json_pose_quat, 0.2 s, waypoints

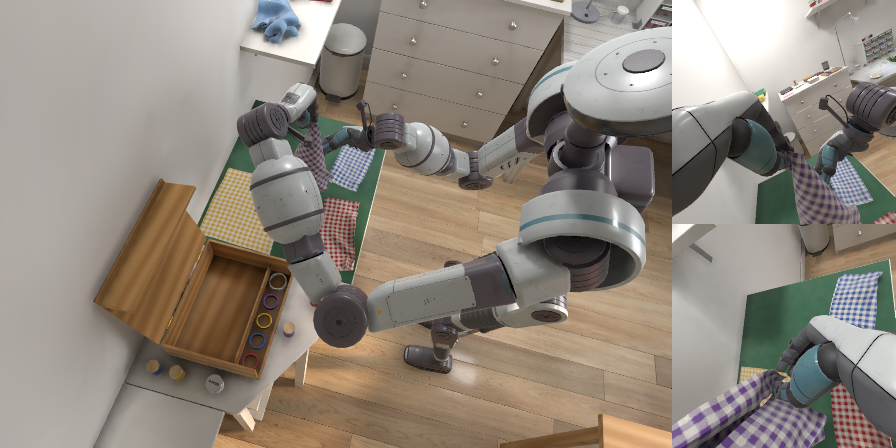R 655 -120 195, 74 49 -46, 12 -77 -63, 18, tips 22 38 153, 30 76 155, 6 77 154. L 670 -64 394, -14 -39 -91, -1 92 -39, 0, tips 19 -47 154, 30 -60 154, 5 -61 155. Base. Camera 440 741 1328, 7 -49 -87, -95 -29 9
{"right": {"position": [0.655, -0.120, 0.195], "rotation": [0.330, -0.849, 0.088, -0.403], "gripper": 0.018, "thumb": [0.022, 0.038, 0.153], "index": [0.030, 0.076, 0.155], "middle": [0.006, 0.077, 0.154]}, "left": {"position": [0.670, -0.064, 0.394], "rotation": [0.071, -0.010, -0.977, 0.199], "gripper": 0.000, "thumb": [0.019, -0.047, 0.154], "index": [0.030, -0.060, 0.154], "middle": [0.005, -0.061, 0.155]}, "base": [0.000, 0.000, 0.000]}

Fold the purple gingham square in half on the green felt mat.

{"right": {"position": [0.656, -0.118, 0.192], "gripper": 0.016, "thumb": [0.022, 0.039, 0.153], "index": [0.030, 0.075, 0.155]}, "left": {"thumb": [0.022, -0.059, 0.150], "index": [0.029, -0.054, 0.152], "middle": [0.006, -0.058, 0.153]}}
